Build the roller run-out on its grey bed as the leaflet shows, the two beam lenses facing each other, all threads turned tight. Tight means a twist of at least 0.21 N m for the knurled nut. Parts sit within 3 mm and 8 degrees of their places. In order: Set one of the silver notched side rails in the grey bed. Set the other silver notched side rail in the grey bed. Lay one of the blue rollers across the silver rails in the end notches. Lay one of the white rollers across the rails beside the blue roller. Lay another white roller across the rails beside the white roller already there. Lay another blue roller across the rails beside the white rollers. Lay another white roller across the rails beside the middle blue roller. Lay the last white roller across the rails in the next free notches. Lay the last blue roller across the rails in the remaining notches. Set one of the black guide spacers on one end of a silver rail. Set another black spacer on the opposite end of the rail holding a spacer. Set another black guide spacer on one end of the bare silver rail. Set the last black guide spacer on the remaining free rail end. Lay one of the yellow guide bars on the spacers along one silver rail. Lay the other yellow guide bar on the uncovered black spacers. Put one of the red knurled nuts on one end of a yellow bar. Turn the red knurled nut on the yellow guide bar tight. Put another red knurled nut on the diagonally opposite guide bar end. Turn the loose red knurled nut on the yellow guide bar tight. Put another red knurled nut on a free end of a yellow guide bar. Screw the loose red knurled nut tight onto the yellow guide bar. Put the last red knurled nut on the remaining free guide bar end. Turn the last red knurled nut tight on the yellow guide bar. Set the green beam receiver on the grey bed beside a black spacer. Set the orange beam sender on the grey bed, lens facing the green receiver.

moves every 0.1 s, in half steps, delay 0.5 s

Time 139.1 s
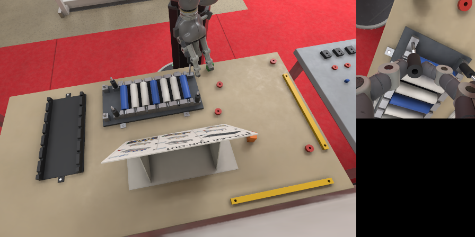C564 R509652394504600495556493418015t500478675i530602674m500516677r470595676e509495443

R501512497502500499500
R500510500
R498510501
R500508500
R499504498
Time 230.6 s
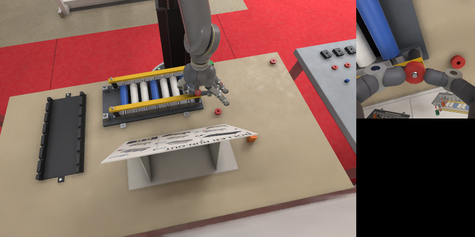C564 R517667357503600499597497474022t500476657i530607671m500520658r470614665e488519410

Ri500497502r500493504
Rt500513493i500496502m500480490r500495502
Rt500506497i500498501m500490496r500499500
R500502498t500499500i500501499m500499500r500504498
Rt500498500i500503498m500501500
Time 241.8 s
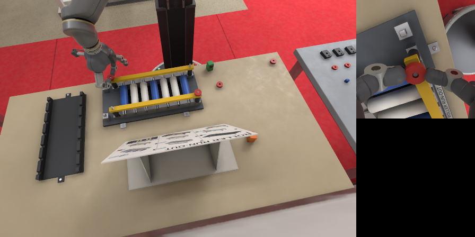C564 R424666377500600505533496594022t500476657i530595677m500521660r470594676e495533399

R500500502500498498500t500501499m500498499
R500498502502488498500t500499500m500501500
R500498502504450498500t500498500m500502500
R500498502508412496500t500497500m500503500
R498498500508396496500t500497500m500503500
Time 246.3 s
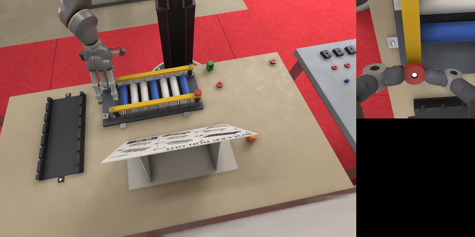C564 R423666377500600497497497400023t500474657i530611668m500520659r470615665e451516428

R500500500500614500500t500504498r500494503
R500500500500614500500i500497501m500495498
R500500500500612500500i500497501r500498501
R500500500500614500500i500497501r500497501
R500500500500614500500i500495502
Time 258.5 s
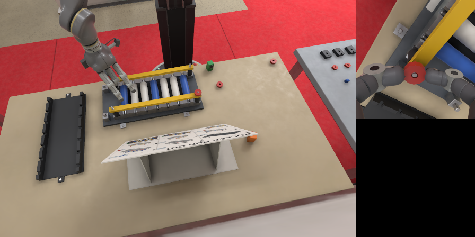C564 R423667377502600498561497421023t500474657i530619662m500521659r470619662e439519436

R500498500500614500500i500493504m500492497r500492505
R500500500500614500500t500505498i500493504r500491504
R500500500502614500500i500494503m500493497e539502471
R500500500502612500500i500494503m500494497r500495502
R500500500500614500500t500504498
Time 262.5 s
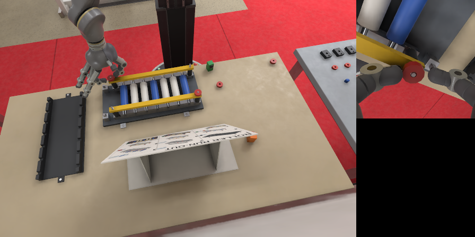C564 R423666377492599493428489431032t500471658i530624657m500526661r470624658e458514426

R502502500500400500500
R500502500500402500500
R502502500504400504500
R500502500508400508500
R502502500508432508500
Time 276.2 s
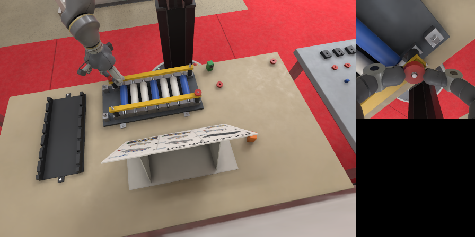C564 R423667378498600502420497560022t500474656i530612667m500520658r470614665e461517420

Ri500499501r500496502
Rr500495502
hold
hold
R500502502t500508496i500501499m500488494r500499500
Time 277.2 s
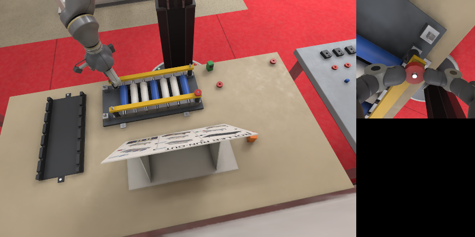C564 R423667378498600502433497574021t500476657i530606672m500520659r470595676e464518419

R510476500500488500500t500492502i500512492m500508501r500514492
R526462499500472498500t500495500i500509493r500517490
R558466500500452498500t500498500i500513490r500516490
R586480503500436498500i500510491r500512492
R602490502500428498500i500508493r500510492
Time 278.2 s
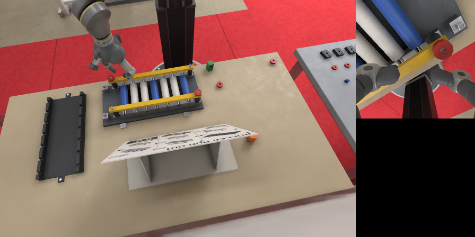C564 R438659378498600502408498540040t500467658i530621661m500530660r470619662e469510425

R608498502498424498500i500506495e522492503
R608500502498424498500
R606500502498426498500i500505496
R606498504498426498500i500503497
R608498502498424498500
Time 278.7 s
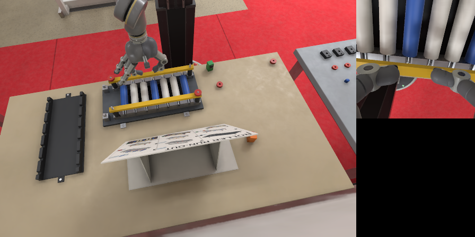C564 R468659379500600500406500467040t500467658i530618662m500530660r470624657e476505429

R608498502498424498500
R606500502498426498500
R606504502498426498500
R606510502498424500500
R604520502496426500500e527526467
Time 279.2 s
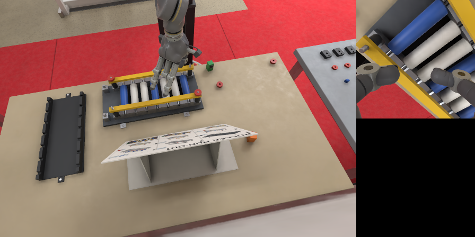C564 R498658379501600498453499412040t500467658i530623658m500530660r470624657e484504429

R598538502496426498500e530536455
R584552501496426498500e538544447
R558562502496434500500e536546449
R530562503496448500500
R510538500496472500500
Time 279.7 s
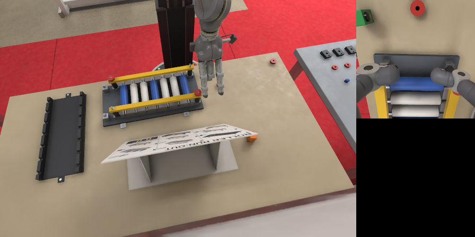C564 R527660380502600498525497403040t500467658i530625657m500530660r470624657e493506425

R500512500
hold
hold
hold
hold
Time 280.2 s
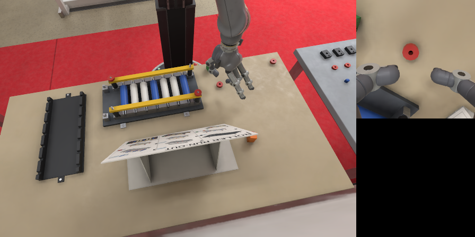C564 R544675381504600497576495435040t500467658i530625657m500530660r470624657e502518411

R500516506500488500500
R500534512500476498500
R500544510502482498500
R500546506500492500500
R498542504500496500500
R500534502500498500500
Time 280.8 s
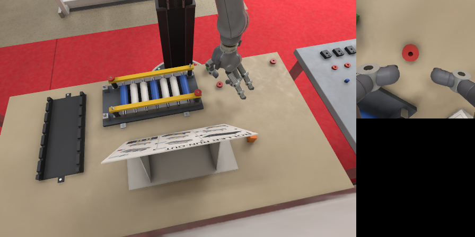C564 R544675380504600496576494435040t500467658i530625657m500530660r470624657e503519411

R500518498
hold
hold
hold
R500502500t500509500m500492500
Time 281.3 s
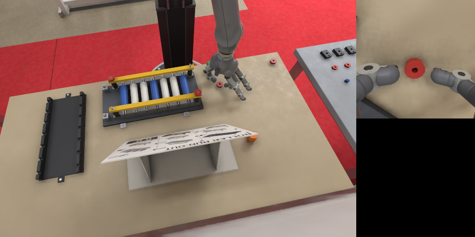C564 R544686383505600498584494446040t500467658i530625657m500530660r470624657e507526405

Rt500502500m500498500
R500504500t500506498i500495504m500491496r500496504
Rt500510495i500493506m500484492r500493506
R500504500t500514494i500492506m500479489r500493506
Ri500492506m500484493r500492506
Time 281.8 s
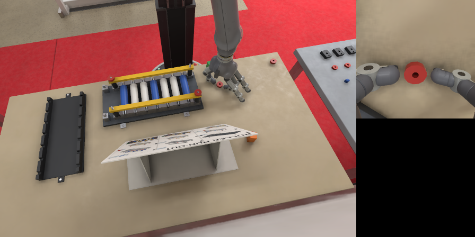C564 R544688382505600498584495446040t500467658i530625657m500530660r470624657e509528404

Rt500513496i500492506m500483493r500492506
Ri500492505m500482493r500492506
R502498498t500513495i500492505m500481491r500492505
Ri500492505r500492505
R500498500t500512495i500492505m500482491r500492505
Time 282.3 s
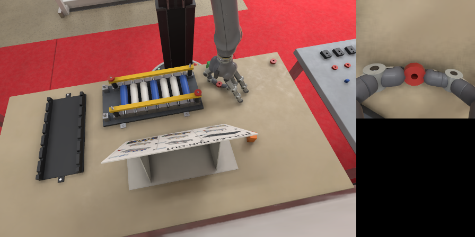C564 R544689383505600498584495446022t500475655i530617663m500520656r470618663e509528404

R498492502500496502500t500511496i500492505m500483492r500492505
R494472504500478502500t500510496i500492505m500484493r500492504
R492454504500458504500i500491504
R482446503500440504500i500494503m500485493r500496502
R474448509502430504500t500509496i500496502r500495502
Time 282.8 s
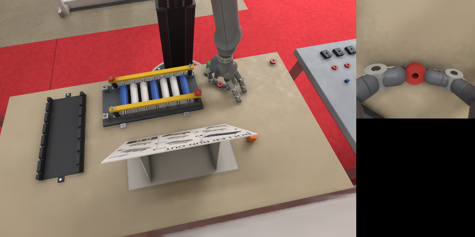C564 R544688382506600497584494446021t500476656i530608669m500521658r470609669e509528404

R466452511502426502500i500498501r500495502
R459458514502424502500
R453462514500424502500m500486493r500498501
R453466516502424502500
R451468516502424502500e431490523
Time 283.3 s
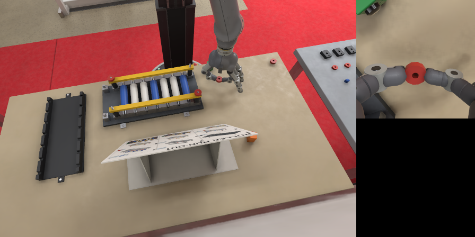C564 R541678383504600498598496480022t500476657i530596676m500521658r470599674e500523407

R449472516502424500500e433492525
R447474516502424500500
R449474516502424500500
R449476518504424500500
R447480518504426500500
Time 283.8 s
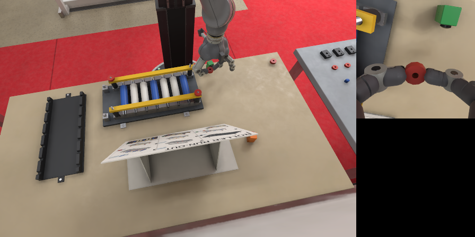C564 R530667387502600501586498551022t500476657i530595676m500521658r470595676e482516414

R455494514504432500500
R468508511502444500500
R484510505502468500500
R494504502
hold
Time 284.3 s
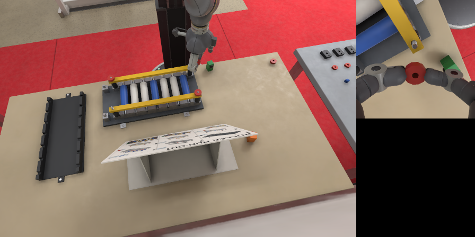C564 R513659393500600505523496597022t500476657i530595676m500521658r470594676e463513425

hold
R502506500498500500500
R504512500
R502514500
R500512498
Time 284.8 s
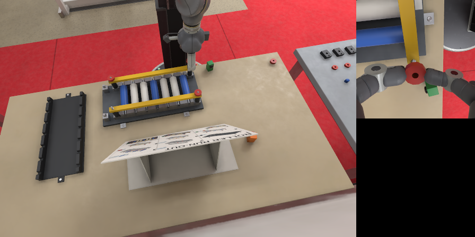C564 R509660394499600506496494600022t500476657i530595676m500521658r470594676e459514426

R500510500
R500508500498500500500
hold
R500502500
hold
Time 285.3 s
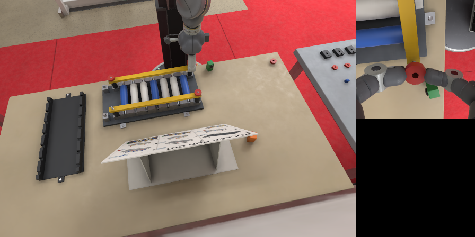C564 R509663394499600505496495600022t500476657i530595676m500521658r470594676e460515424

hold
R500502500t500507497m500487494
R500506500t500506498m500489495
R500508500m500490496
R500506500500508500500t500505498m500491496
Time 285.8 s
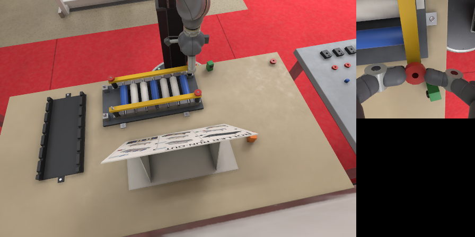C564 R509664394499600504496496600022t500476657i530595676m500521658r470594676e460516423

R502502500500546500500e502502498
R500502498500584500500m500492496
R500502498500602500500
R500502498502604500500m500491496
R500500498502604500500
R500500496500604500500
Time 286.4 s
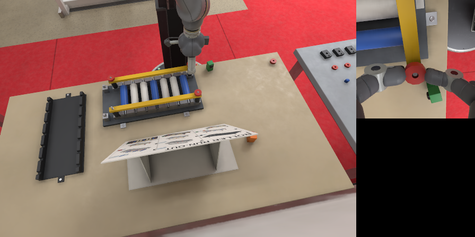C564 R509666394499600504499496600022t500476657i530595676m500521658r470594676e461516422

R500502496500604500500
R500502496500604500500e530486507
R498500496500604500500
R498500498500604500500
R498502498500606500500
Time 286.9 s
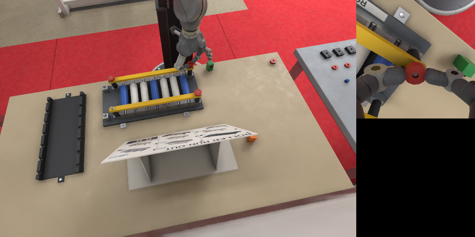C564 R509666394503600504579495562022t500476657i530595676m500521658r470594676e465513423

R498502496500608500500
R498500498500608500500
R498500498500608500500
R498502498500610500500
R496500498500610500500
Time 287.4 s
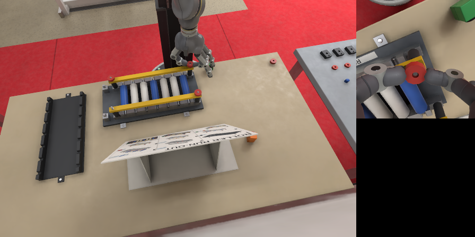C564 R509666394504600499594496466022t500476657i530595676m500521658r470594676e476508425

R496500500500610500500
R498502500500610500500
R498502500500584500500
R498500500500538500500
hold
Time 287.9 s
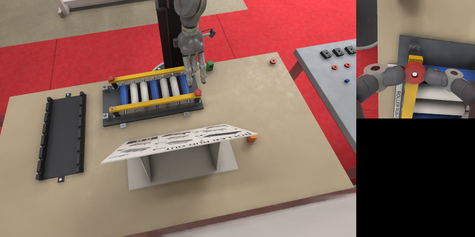C564 R509666394502600496517495402022t500475657i530595676m500521658r470594676e491505428

hold
Rt500504499m500494498
R498500498500488500500t500501499m500498499
R498498498496448502500t500499500m500501500
R498498498492406506500t500498500m500502500
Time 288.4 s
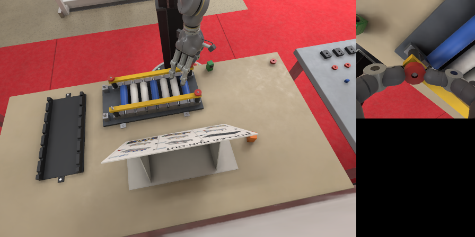C564 R509666394498600496441495420022t500475657i530595676m500521658r470594676e502504429

R500500498492390504500t500497500m500503500
R500500500494388502500m500503500
R498500500498396500500
R500500500500406500500
R500500500500410500500i500512494m500501500r500513494e416514489
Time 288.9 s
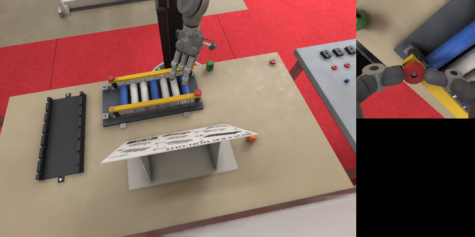C564 R509666394499600494455494411025t500473657i530595676m500521658r470594676e501503429

R502500500500408500500i500519489m500502501r500517491
R500502500500408500500i500520488r500517490
R500502502502408500500i500516489m500502501r500514490
R502500502502410500500i500512491r500513490
R502500500500412498500i500508493r500511492e426534493
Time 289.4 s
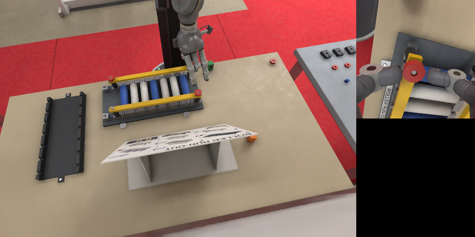C564 R509665393505599491549489414031t500471657i530595676m500524659r470594676e489504429

R500500500500410498500
R500500500500410500500r500503497
R502500502500410500500
R502500502500410500500i500501499r500502498
R498500502500406500500r500503497e477526485
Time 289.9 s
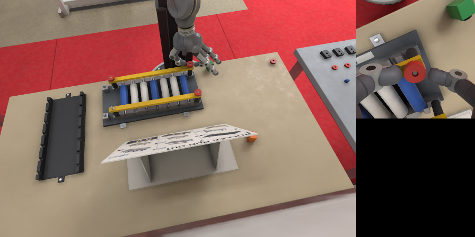C564 R509665394510599499598490484033t500470657i530620661m500526659r470617663e467510426

R498502502498404500500
R500502500494400502500r500505496
R500504502488398504500r500503497e512498494
R502502502490430504500r500503497
R500500500496474502500
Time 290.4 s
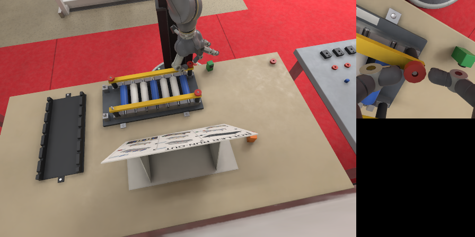C564 R510665394508599508569489572033t500470657i530624657m500527660r470621660e453520423

hold
hold
R500500502498504500500t500503500m500498500
R500500502496508500500t500505500m500496500
R500500500498510500500
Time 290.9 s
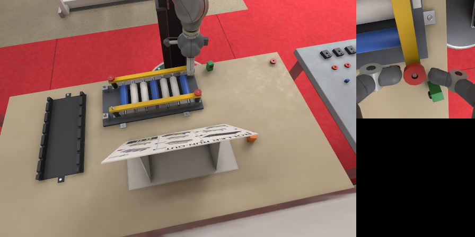C564 R509666394500600505498495600033t500470657i530624657m500527660r470624658e454521421

R500500500500516500500t500499500m500496500
R500500500500552500500t500500499i500499501m500499500r500499501e544472504
R502500500500588500500t500502499i500497503m500495498r500494505e584450509
R504498498500602500500t500506498i500493505m500492496r500493506
R502500498500604500500i500492506m500492496r500492506
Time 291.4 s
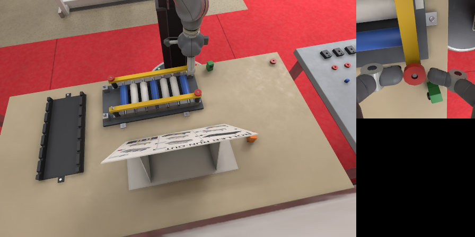C564 R509666394500600503499497600030t500472657i530624657m500525660r470625657e455520422

R498500498500604500500t500507498i500492506m500491497r500492506
R498500498500606500500i500492505r500492506
R500500498500606500500i500492505m500490496r500492505
R498500498500608500500i500492505r500492505
R498500498500608500500r500492505
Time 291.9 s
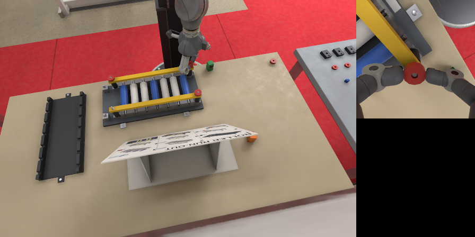C564 R510666394501600502555497583025t500473657i530621659m500521659r470620661e467513423

R498500498500606500500i500495503r500492505
R498500498500606498500i500495503r500492505
R498500498500608498500i500495503m500491496r500493503
R498500498500608500500i500495503
R498500498502606500500i500495503r500497501
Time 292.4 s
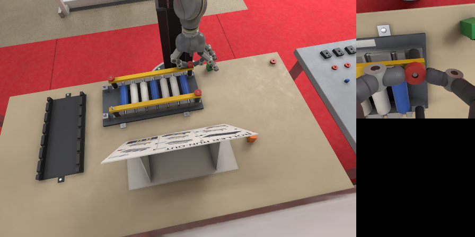C564 R509666394503600500600497496023t500475657i530609668m500522659r470608669e478508425

R498500500502606500500i500495503r500498501
R498500500500606500500i500495503m500492497
R498500500500606500500
R498500500500602500500
R498500498500566500500
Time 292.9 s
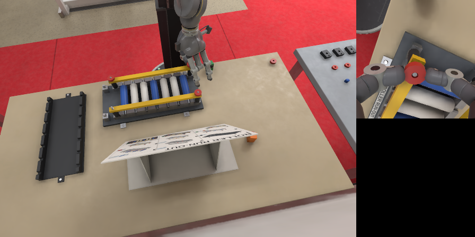C564 R509666394502600497547497412023t500475657i530602672m500521659r470597675e490505427

R498500498500524500500i500499500
Rm500493497
hold
Rt500504498m500495498
R498500498502496500500t500502499m500498499
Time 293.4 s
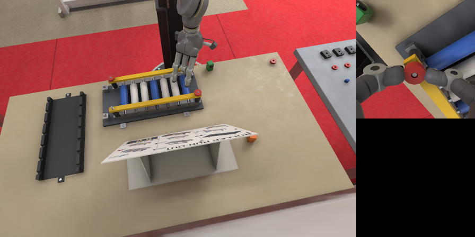C564 R509666394499600497444497417023t500474658i530595676m500521659r470595676e503504428

R498500498500488500500t500499500m500501500
R500500498496450502500t500498500m500502500
R500498500492408504500t500497500m500503500
R500498502490392504500m500504500
R500498500492390502500t500498500
R500500500496394500500
